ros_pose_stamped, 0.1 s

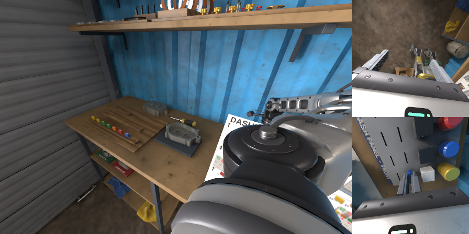R -14 -699 58, 0 0 -100, -2 -100 0, 8. L 340 300 354, 0 0 -100, 0 -100 0, 110. Base. Head -58 32. Camera 87 -76 506, 45 -72 -53, -85 -53 0
right_pose: {position: {x: -0.0136, y: -0.6990, z: 0.0577}, orientation: {x: -1.000, y: 0.008, z: 0.001, w: 0.001}}
right_gripper: {position: 0.0079}
left_pose: {position: {x: 0.3395, y: 0.3005, z: 0.3535}, orientation: {x: 1.000, y: 0.000, z: 0.000, w: 0.000}}
left_gripper: {position: 0.1100}
base: {forward: 0.0000, left: 0.0000, turn_left: 0.000}
head: {pan: -1.013, tilt: 0.559}

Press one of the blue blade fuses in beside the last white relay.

right_pose: {position: {x: -0.0136, y: -0.6990, z: 0.0586}, orientation: {x: -1.000, y: 0.008, z: 0.002, w: 0.001}}
right_gripper: {position: 0.0000}
left_pose: {position: {x: 0.3396, y: 0.3005, z: 0.3542}, orientation: {x: 1.000, y: 0.000, z: 0.000, w: 0.000}}
base: {forward: 0.0002, left: 0.0000, turn_left: 0.000}
head: {pan: -1.011, tilt: 0.559}
